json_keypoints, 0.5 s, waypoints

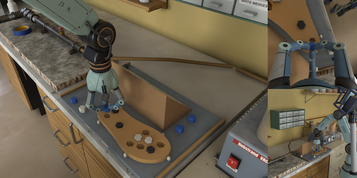R 403 -71 62, 0 0 -100, -27 96 0, 14, tips 0 -16 133, 13 7 132, -13 7 132. Base. Camera 17 -454 554, 64 46 -62, 57 -82 -2
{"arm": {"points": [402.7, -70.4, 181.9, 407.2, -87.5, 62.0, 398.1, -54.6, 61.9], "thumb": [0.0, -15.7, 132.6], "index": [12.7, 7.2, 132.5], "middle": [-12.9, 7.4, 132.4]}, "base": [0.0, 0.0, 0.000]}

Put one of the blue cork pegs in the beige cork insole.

{"arm": {"points": [400.7, -72.6, 154.0, 403.4, -82.6, 34.0, 398.1, -63.3, 34.0], "thumb": [0.0, -7.8, 127.6], "index": [2.7, 1.3, 125.5], "middle": [-2.9, 0.4, 124.5]}, "base": [-0.1, -0.1, 0.000]}
